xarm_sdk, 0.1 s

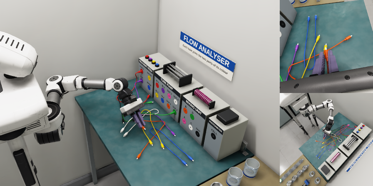R 663 -62 95, 15 -69 -71, -97 -23 1, 10. Base. Camera 150 -954 1028, 40 71 -58, 87 -49 0
arm.set_servo_cartesian([662.5, -61.7, 94.6, 179.3, -44.8, -76.5])
arm.set_gripper_position(80)
base.move(0.0, 0.0, 0.0)

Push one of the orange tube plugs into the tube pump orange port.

arm.set_servo_cartesian([687.9, -36.4, 94.8, 179.8, -44.4, -59.6])
arm.set_gripper_position(1)
base.move(0.0, -0.1, 0.0)
